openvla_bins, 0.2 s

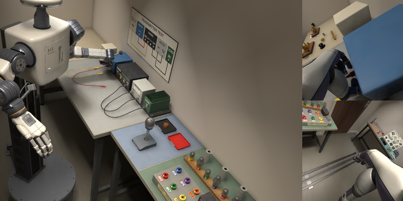R -416 160 1093, -17 80 58, 90 37 -24, 96, tips 15 -12 123, 21 106 124, 4 106 125, -13 107 122, -28 104 102. L -346 -265 2377, -3 70 71, 49 63 -60, 15, tips 17 -25 106, 17 -68 108, 7 -43 72, -10 -41 61, -22 -40 56. Base. Camera 1270, 17 -80 -58

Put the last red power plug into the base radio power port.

128 128 128 128 128 128 255 128 128 128 128 128 128 128 128 128 128 128 128 128 128 128 126 125 124 128 128 128 38 128 128 128 128 128 128 127 128 129 128 129 129 128 128 130 128 128 128
